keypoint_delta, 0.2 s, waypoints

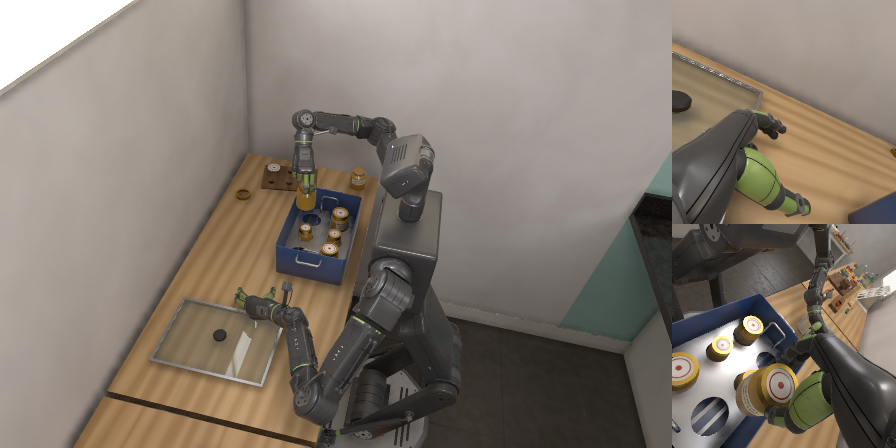R -3 1108 1393, -1 100 -1, 11 -1 -99, 51, tips 15 13 124, 24 80 125, 6 79 125, -10 43 56, -22 42 51. L -143 1292 1059, -14 44 89, 99 -1 16, 90, tips 15 6 124, 23 -99 125, 6 -99 125, -10 -40 66, -21 -39 60. Base. Camera 1348, 6 68 73, 100 -9 0

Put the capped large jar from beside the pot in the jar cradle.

R518507533495500485510501519t503531492i498484497m500485496r500499500l501499501 L500501500501499500501499500t500501500i500500500m500500500r500500500l500500500 B500500500
